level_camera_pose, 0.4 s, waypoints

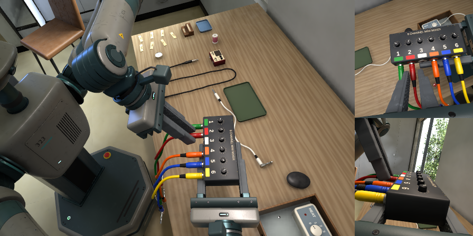R 28 523 281, 4 0 100, 100 -3 -4, 70. L -41 495 311, 49 87 -1, -4 1 -100, 18. Camera 1601, -11 80 59, 99 14 0
R507631320504500600600497496070 L490624328549587499496501400018

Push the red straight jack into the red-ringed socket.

R507631320505500600600498495060 L488613339546588507513501401021
